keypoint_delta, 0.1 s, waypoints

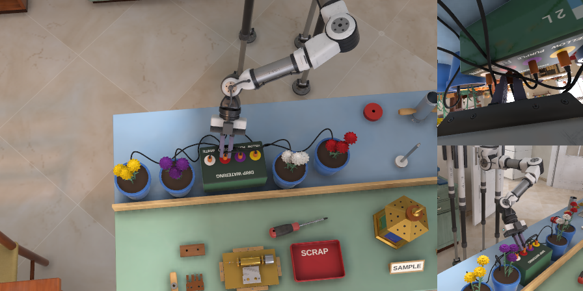R 39 1575 579, -9 62 -78, 99 0 -11, 13. Camera 1702, 1 93 36, 100 -1 0

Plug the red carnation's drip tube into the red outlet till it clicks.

R500511501513502499487502502
